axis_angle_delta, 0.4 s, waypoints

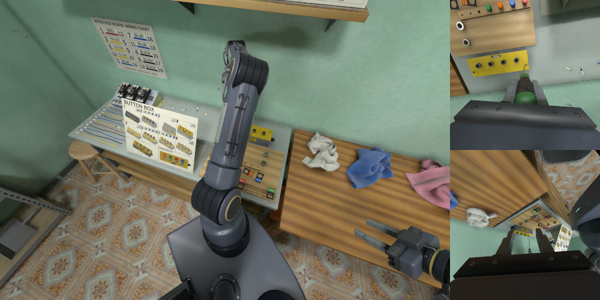R 407 -75 1034, 0 70 -71, -100 0 0, 45. L 398 644 1026, 0 -1 -100, -44 90 -1, 29. Base. Head 60 55. Camera 9 64 1557, 29 49 -82, 86 -50 0

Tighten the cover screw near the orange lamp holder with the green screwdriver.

right position: 0.0 -0.1 -0.1; rotation: 0.90 0.24 0.36 0.1
left position: -0.1 0.3 0.0; rotation: 0.26 0.05 0.96 1.6; gripper: 0.0
base: 0.0 0.0 0.0
